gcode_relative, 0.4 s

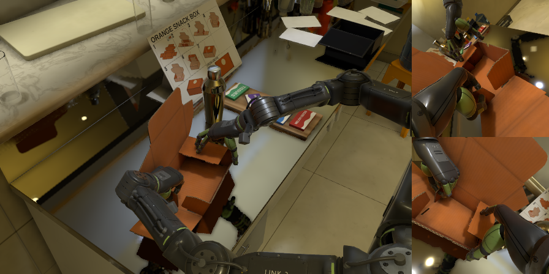R 565 -65 92, 7 8 -99, 97 20 9, 96, tips 15 -11 123, 24 105 125, 7 113 124, -10 40 66, -21 39 59. L 606 100 41, 11 -18 -98, 3 98 -18, 0, tips 17 -33 108, 20 -48 107, 6 -46 60, -10 -43 56, -22 -42 51. Base. Camera 115 620 911, 43 -60 -67, -82 -58 -1

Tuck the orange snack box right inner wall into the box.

T1 G91 G1 X1.4 Y-0.1 Z-5.0 A0.5 B-4.3 C0.2 S88.9
T1 M100 (middle) -0.7 -7.0 0.3
